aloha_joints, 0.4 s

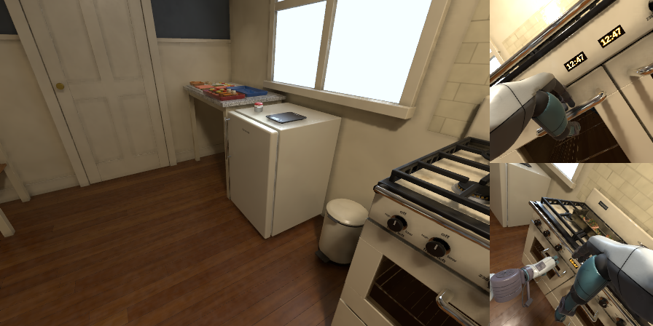R joints 121 77 -61 138 74 -88 59, 575 -288 995, 0 0 -100, 100 0 0, 119, tips 21 -14 152, 30 130 154, 6 130 155. L joints 62 4 -54 101 -25 -50 46, 749 -256 693, 59 -25 -77, -70 31 -64, 37, tips 22 -29 153, 30 -87 155, 6 -87 154. Torso joints 272. Base. Head 35 27. Camera 255 53 1250, 73 51 -46, 57 -82 0
[1.078, 0.066, -0.943, 1.767, -0.434, -0.877, 0.795, 0.31, 0.022, -0.029, 0.153, 0.030, -0.087, 0.155, 0.006, -0.087, 0.154, 2.115, 1.342, -1.072, 2.413, 1.300, -1.538, 1.035, 1.00, 0.021, -0.014, 0.152, 0.030, 0.130, 0.154, 0.006, 0.130, 0.155, 0.272, 0.000, 0.000, 0.000, 0.611, 0.477]

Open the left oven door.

[1.078, 0.051, -0.937, 1.716, -0.451, -0.836, 0.810, 0.19, 0.022, -0.034, 0.153, 0.030, -0.076, 0.155, 0.006, -0.078, 0.154, 2.116, 1.342, -1.072, 2.414, 1.300, -1.538, 1.036, 1.00, 0.021, -0.014, 0.152, 0.030, 0.130, 0.154, 0.006, 0.130, 0.155, 0.272, 0.000, 0.000, 0.000, 0.611, 0.477]
